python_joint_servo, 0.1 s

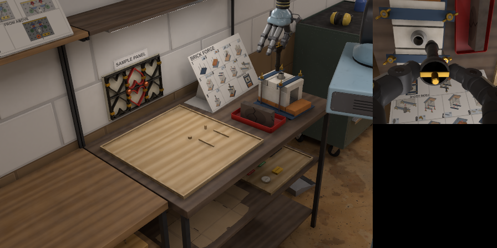R joints 92 72 63 90 -66 64 -78, 502 -582 323, 3 6 -100, 42 91 7, 34, tips 0 -31 175, 30 107 171, 0 27 178, -30 100 174. Torso joints 865. Base. Camera 59 1307 1052, 38 -77 -51, -91 -42 -5
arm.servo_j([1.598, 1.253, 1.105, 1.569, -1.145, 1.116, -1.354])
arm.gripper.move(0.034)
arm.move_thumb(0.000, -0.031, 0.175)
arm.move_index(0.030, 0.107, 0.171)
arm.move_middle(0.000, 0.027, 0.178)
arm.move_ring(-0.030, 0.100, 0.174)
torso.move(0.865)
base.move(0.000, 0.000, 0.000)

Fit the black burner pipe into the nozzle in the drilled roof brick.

arm.servo_j([1.596, 1.252, 1.099, 1.572, -1.153, 1.109, -1.349])
arm.gripper.move(0.019)
arm.move_thumb(0.000, -0.014, 0.170)
arm.move_middle(0.000, 0.001, 0.168)
arm.move_ring(-0.030, 0.100, 0.175)
